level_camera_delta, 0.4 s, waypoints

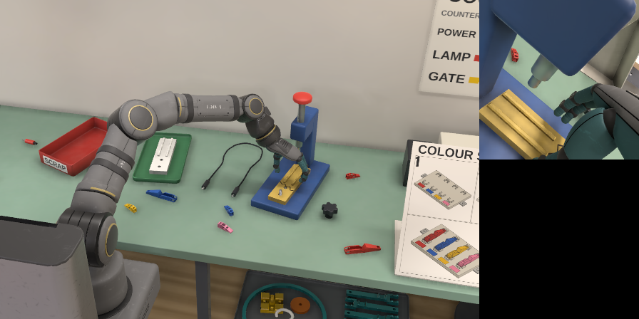R 139 948 1291, 6 99 13, 90 0 -44, 56, tips 13 5 104, 18 73 106, 3 74 105. Base. Camera 1010, 1 58 82, 100 -1 0

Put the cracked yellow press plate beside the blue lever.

R501519500499501500501t500502500i500499500m500499500 B500500500
